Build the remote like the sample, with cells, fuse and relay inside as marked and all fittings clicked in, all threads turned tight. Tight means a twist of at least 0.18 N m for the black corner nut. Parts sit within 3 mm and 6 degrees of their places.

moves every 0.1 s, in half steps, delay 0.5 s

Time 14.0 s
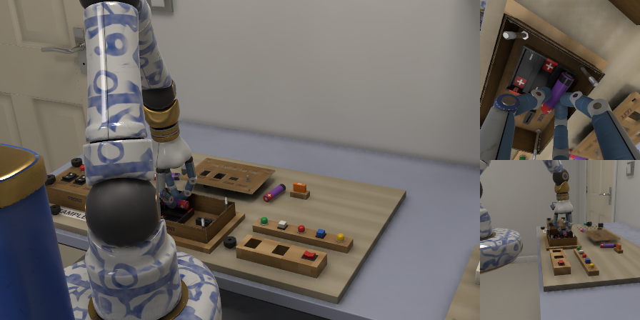C526 R449678571504600506549493587009t500478647i506505646m494505646e442554514

hold
Rt500497499i503500501m497500501
hold
Rt500497499m498500500
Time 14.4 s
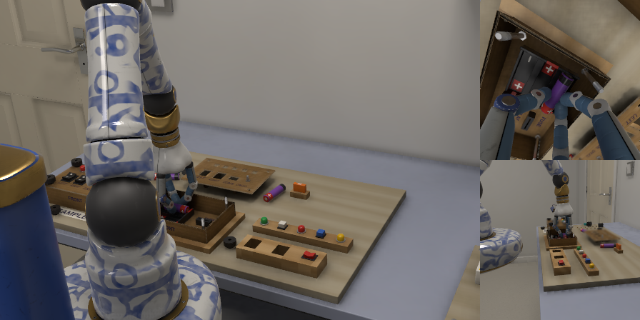C526 R449681570504600506549493587009t500478647i506505646m494505646e442555515

Rt500496499i502499500m498499500
Rt500496501i502498500m498499500
Rt500498501i502498500
Rt500500501i502498500
hold
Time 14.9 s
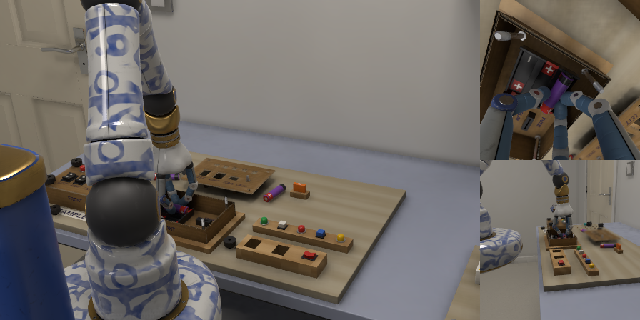C526 R449681570504600506549493587011t500476647i507506646m493505647e442555515

Ri500499500m501500500
Ri500500501
Ri499501501
Ri499502501
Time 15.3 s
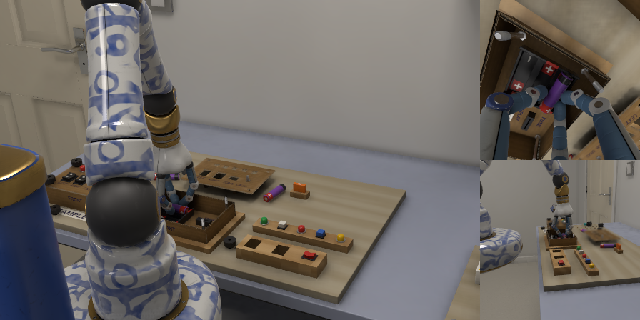C526 R449681571504600506549493587016t500472647i509505647m491505647e442555515

Ri499502500
Ri499501499
R500496500t500507499i510504499m489506499
R500478500t500501500i515507500m482510499
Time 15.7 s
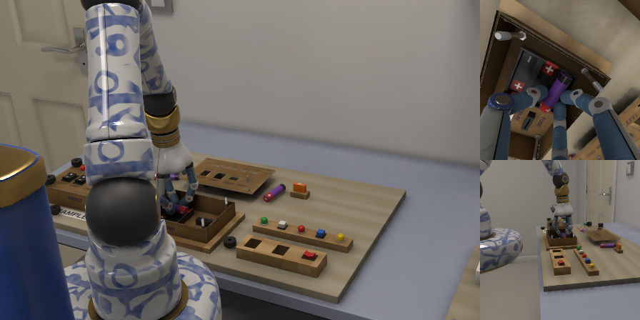C526 R449681570504600506549493587016t500472647i509504647m491505647e442555515

R500460504500498500500t500499500i514507500m485509500
R497444515500496500500m492504500
R491436536500492500500i504502500m498501501
R484448560500486500500
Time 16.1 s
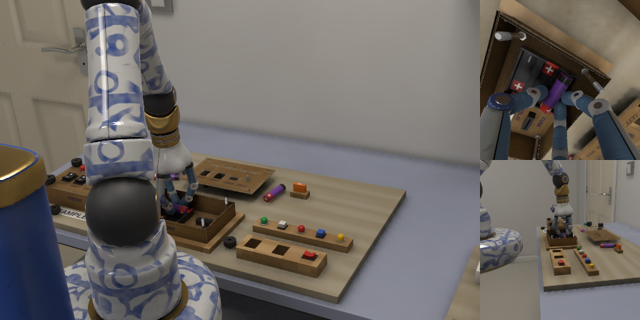C526 R449681570504600506549493587016t500472647i508506647m491505647e442555515

R479466581502482499500m501500500
R476484593502478499500
R473494597503476501500
R473498600503476501500
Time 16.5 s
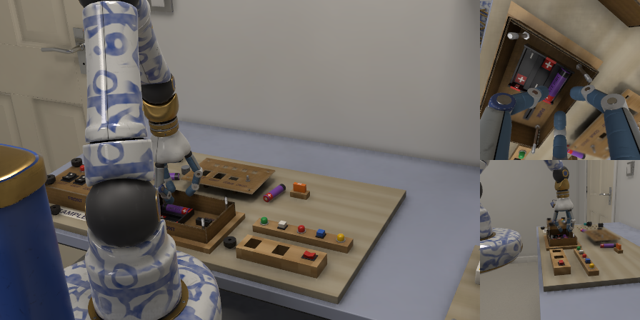C526 R449675571504600506548493587035t500474647i521512647m477514646e442552511

R474506599504478500500
R478524588504480500500
R482542570504482500500
R488552542
